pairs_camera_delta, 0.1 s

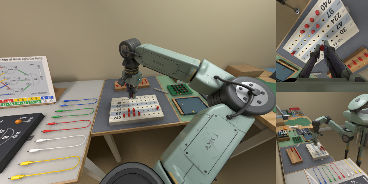R -28 18 520, 0 76 65, -80 -39 46, 9. Base. Head -8 40. Camera 461, 0 -77 -64

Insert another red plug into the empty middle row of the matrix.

position x=+1 y=+24 z=-10 rotation rx=-0.6 ry=+0.2 rz=+0.3 grip=-9
